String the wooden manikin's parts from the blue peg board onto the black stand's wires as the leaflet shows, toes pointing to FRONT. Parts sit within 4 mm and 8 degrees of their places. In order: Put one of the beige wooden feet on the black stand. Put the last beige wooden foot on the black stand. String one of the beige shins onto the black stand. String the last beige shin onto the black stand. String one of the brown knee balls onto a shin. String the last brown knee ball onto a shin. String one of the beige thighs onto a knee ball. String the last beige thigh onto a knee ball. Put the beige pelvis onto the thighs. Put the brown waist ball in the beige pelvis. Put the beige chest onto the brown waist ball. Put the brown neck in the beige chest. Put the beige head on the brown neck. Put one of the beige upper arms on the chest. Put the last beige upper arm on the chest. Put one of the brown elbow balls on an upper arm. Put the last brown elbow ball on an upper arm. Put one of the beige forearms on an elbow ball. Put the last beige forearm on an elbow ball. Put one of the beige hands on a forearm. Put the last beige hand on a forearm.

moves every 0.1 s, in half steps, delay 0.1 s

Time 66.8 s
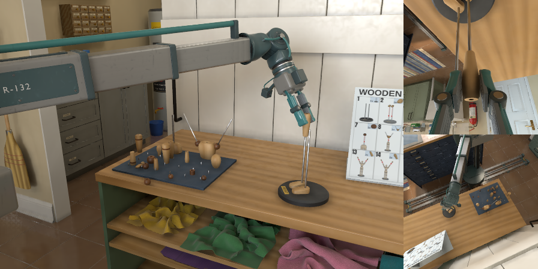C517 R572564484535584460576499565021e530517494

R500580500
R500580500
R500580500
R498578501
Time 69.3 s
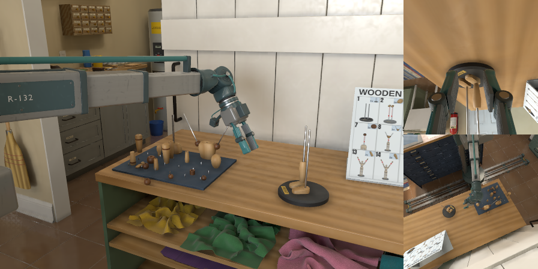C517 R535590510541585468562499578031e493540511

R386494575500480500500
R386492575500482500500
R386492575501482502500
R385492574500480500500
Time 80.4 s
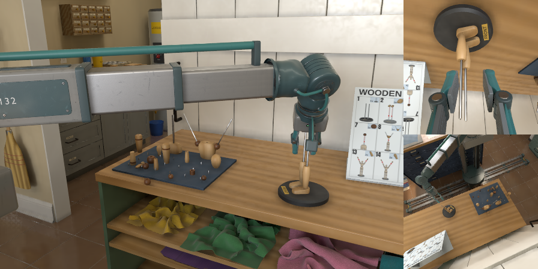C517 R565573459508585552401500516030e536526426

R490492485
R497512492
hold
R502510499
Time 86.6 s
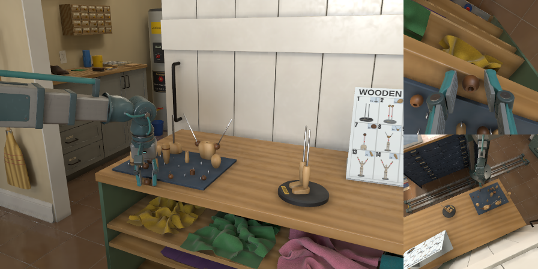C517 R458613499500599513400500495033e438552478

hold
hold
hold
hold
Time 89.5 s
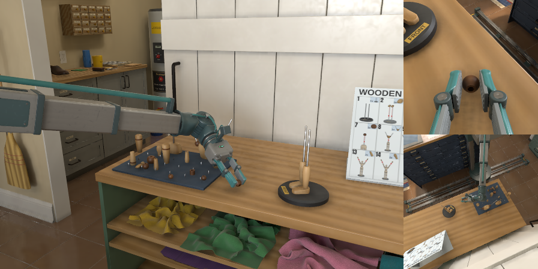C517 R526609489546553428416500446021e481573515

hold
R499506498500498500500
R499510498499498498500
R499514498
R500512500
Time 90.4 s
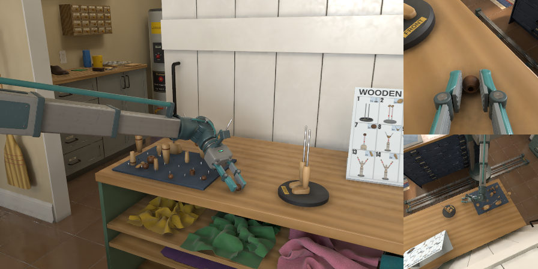C517 R526612488547552428416500446021e480576515

hold
hold
hold
hold
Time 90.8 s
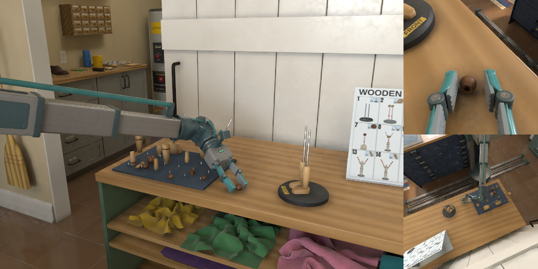C517 R526612488547552428416500446032e480576515

hold
hold
R498488501
R498476501
R500466500506502498500
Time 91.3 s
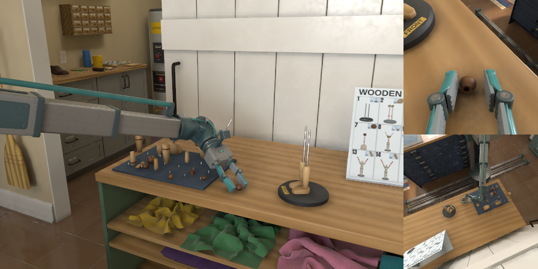C517 R526612488547552428416500446032e480576515

R500462500513506494500
R500452500524512489500
R500438503532516485500
R498428501536520484500
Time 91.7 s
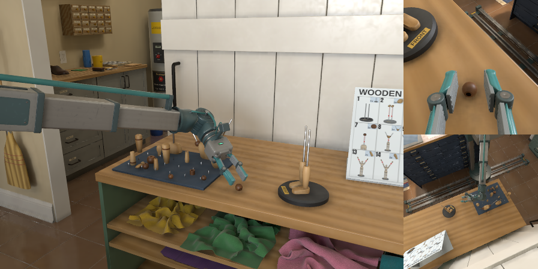C517 R526606488546556431415506449032e480568514

R500424500537522486500
R500424500538524487500
R501424502538524487500
R501424502538524487500
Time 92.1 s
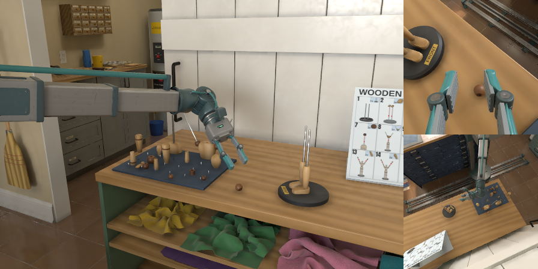C517 R526593489543566439410524463032e481552510

R500424503537526489500
R498424501538528490500
R498422501537528491500
R500422500537530491500
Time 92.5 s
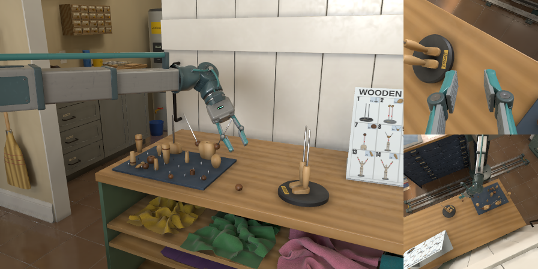C517 R526579489539576449408537485032e483535505

R500422500535530493500
R500424503536530494500
R500424503535532495500
R500424500534532498500
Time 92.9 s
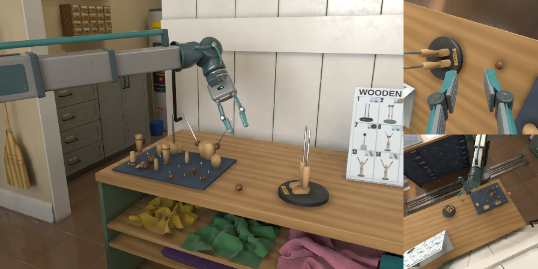C517 R526566489535585460410542510032e485519499

R501424502533534499500
R498424501533534499500
R500422503533534499500
R498422501531534501500
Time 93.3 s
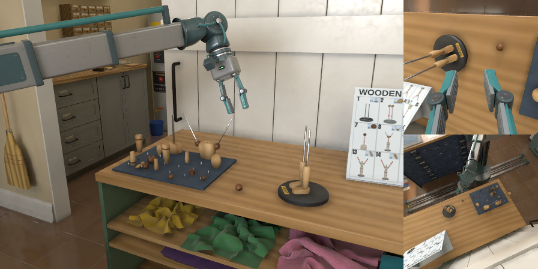C517 R526552490529592472415538536032e488504494

R500422503531534504500
R498424501529536505500
R501422502531536506500
R498424501531536506500
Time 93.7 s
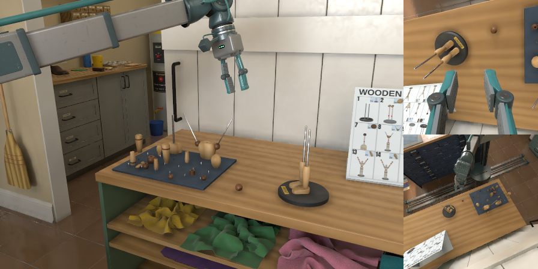C517 R525538490523596484425528560032e491490488

R500422503529536508500
R498426501529538510500
R500430503527538512500
R500444500527538512500
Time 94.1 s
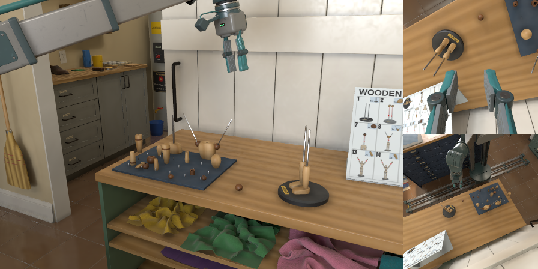C517 R525525490517599497439512579032e494476482

R500460500526536513500
R502482499525536516500
R502504499524536517500
R503530498525536519500
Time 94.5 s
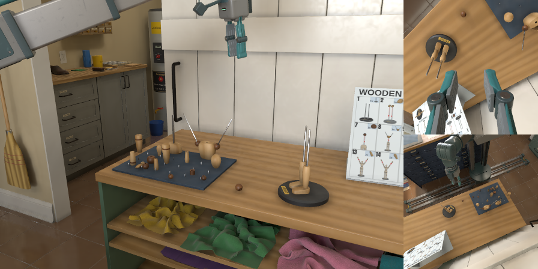C517 R525517491510599510458495591032e498469476

R503548498525536519500
R503564498523536520500
R502572496522536521500
R502576496520536522500
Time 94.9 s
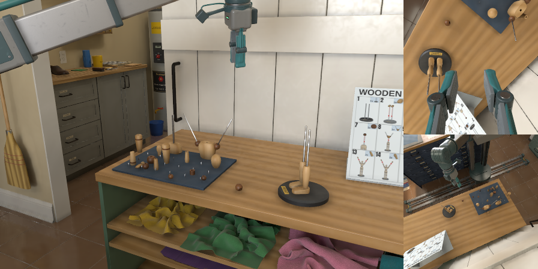C517 R526524490502597523481478596032e502476469

R503576495521536524500
R503576495520536525500
R503578498518534526500
R502578496517534528500
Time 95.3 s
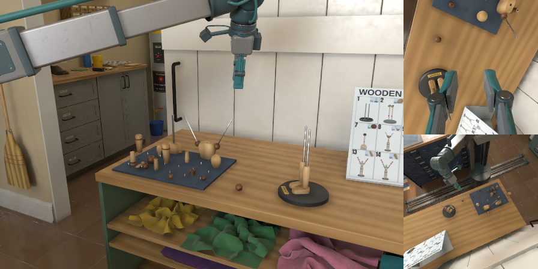C517 R526537489495593535506465593032e506490462

R502578496518534529500
R503576495516534530500
R503576495516532530500
R505576496515530532500
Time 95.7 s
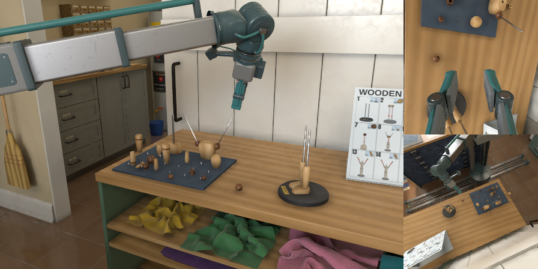C517 R527551489488588547532459585032e509505456

R502576496515530532500
R503576495515530534500
R503576495513530536500
R503576495511528537500
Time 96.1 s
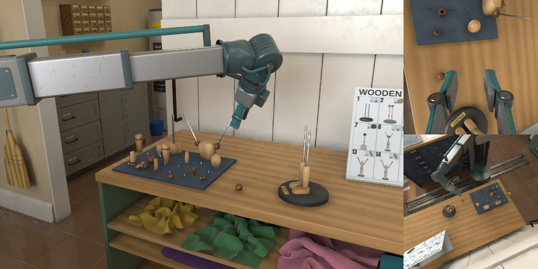C517 R527564488481580557554460574032e513520450

R503576495511528537500
R503576495511526537500
R503576495510524538500
R503576498510524538500
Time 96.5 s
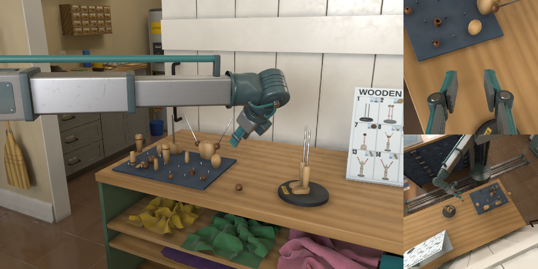C517 R528578487475570567574470560032e518537445

R502576496508522539500
R502574496508522539500
R500570497508520539500
R500560500506516533500
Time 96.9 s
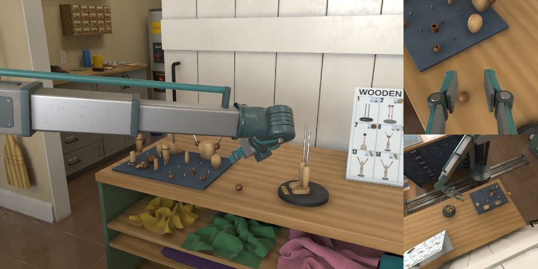C517 R528591487469559574587486548032e521554441

R500546500504510525500
R500528500
hold
hold
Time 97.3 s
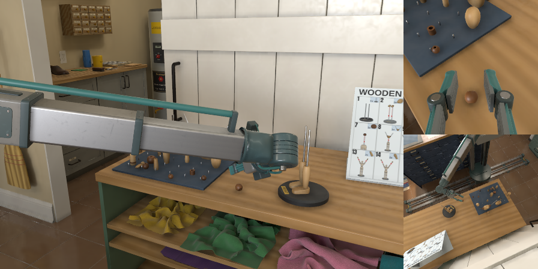C517 R528600487465551578591500541032e524566439

hold
R500510500
R500518500
R500518500
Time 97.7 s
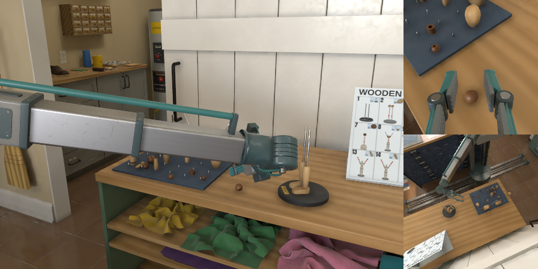C517 R528601487465551578591500541032e524566439

hold
hold
hold
R500518500498502501500
R502534499
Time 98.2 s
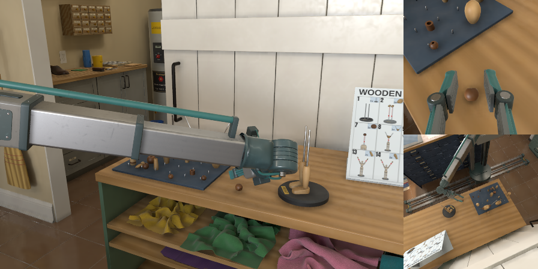C517 R528603487465551578591500541032e524568439

R502550499
R500552500
R499540498
R500522500499500498500
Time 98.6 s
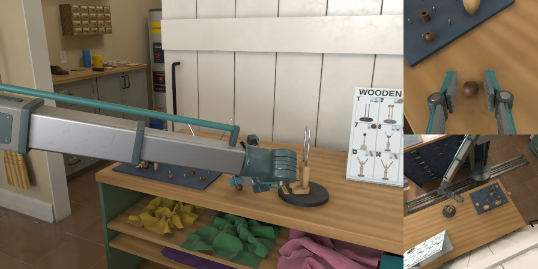C517 R528610486466552578592501540032e524575438

hold
R500502500
hold
R500500500500500500468
hold
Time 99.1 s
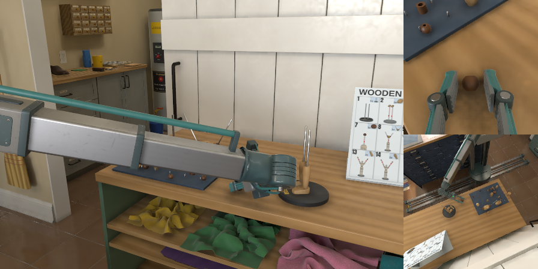C517 R528613486466552578592500540032e524577439

R500500500
hold
hold
hold
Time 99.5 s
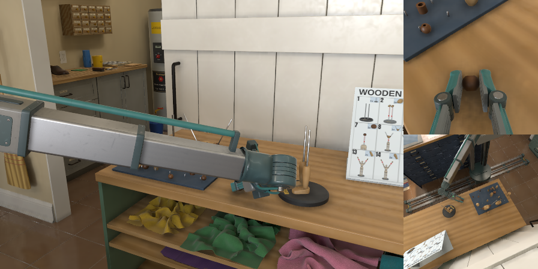C517 R528613486466552578592500540021e524577439

hold
hold
R500486500
R502472499499500498500
R507464499495500494500
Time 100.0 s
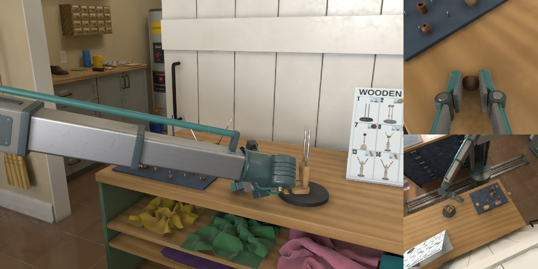C517 R528612486466552578592500540020e524576439

R513464500490502487500
R524460501484502477500
R531452501479502471500
R538444500475502466500
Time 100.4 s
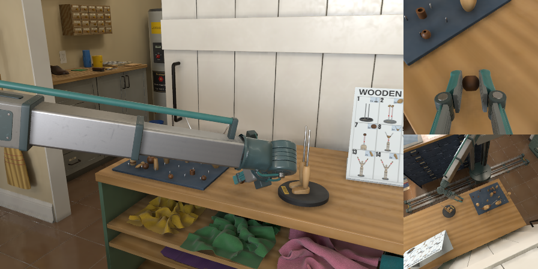C517 R530606486470558576592496539020e523568440

R538440500473502466500
R540438499471502464500
R540438499470502465500
R540438499470500465500
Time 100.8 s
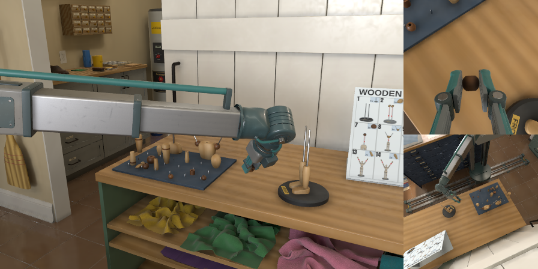C517 R537596486485574565590483540020e521551445

R540438502468500466500
R541438500467498465500
R540438499467498468500
R540438499467498468500
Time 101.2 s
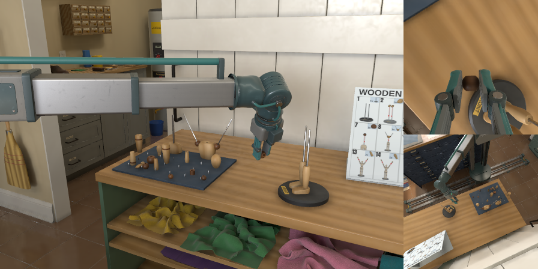C517 R544585486501587550586473544020e519535452

R540438499465498469500
R540438499465498469500
R540436499464498470500
R540438499465498472500
